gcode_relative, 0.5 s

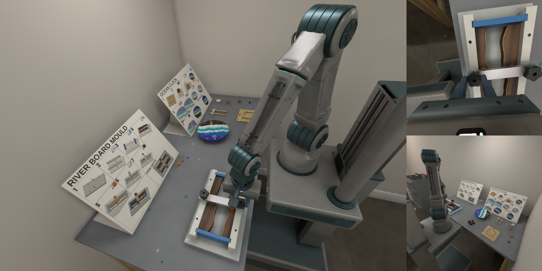R 268 271 93, 0 0 -100, 100 -6 0, 33. Base. Camera 249 604 704, 27 -70 -66, -96 -28 -9

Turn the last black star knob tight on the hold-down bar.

G91 G1 X-0.3 Y0.6 Z1.8 A0.0 B0.0 C-9.8 S23.0
